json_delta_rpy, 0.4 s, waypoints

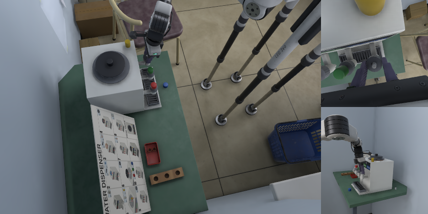R 702 -13 180, 20 -3 -98, -9 -100 1, 36. Base. Camera 868 557 1121, -15 -32 -94, -95 30 5

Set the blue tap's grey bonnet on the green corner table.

{"arm": {"position": {"x": -4.3, "y": 0.9, "z": 50.1}, "rotation": {"roll": 0.0, "pitch": -0.3, "yaw": -0.3}, "grip": 0.24}, "base": {"forward": -0.2, "left": -0.1, "turn_left": 0.0}}
